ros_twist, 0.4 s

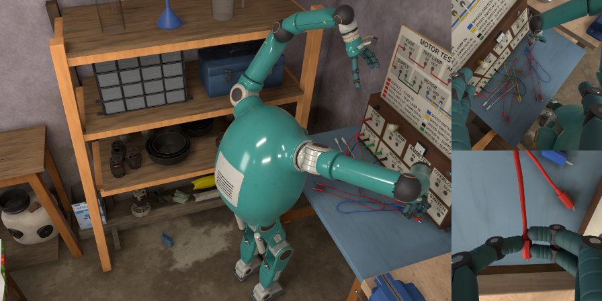R 383 -507 72, 2 -21 -98, 98 -17 6, 5, tips 0 -12 129, 12 9 131, -12 11 131. L 283 -174 612, 26 -46 -85, -93 -34 -11, 126, tips 0 75 145, 12 -74 147, -12 -74 147. Base. Camera -838 -961 1350, 41 63 -66, 84 -54 0

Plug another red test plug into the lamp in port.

right_twist: {linear: {x: -0.040, y: 0.010, z: 0.064}, angular: {x: 0.00, y: 0.00, z: 0.00}}
right_gripper: {position: 0.000}
right_thumb: {thumb_x: 0.000, thumb_y: 0.000, thumb_z: 0.000}
right_index: {index_x: 0.000, index_y: 0.000, index_z: 0.000}
right_middle: {middle_x: 0.000, middle_y: 0.000, middle_z: 0.000}
left_twist: {linear: {x: 0.000, y: 0.000, z: 0.000}, angular: {x: 0.00, y: 0.00, z: 0.00}}
left_gripper: {position: 0.126}
left_thumb: {thumb_x: 0.000, thumb_y: 0.000, thumb_z: 0.000}
left_index: {index_x: 0.000, index_y: 0.000, index_z: 0.000}
left_middle: {middle_x: 0.000, middle_y: 0.000, middle_z: 0.000}
cmd_vel: {linear: {x: 0.000, y: 0.000}, angular: {z: 0.000}}
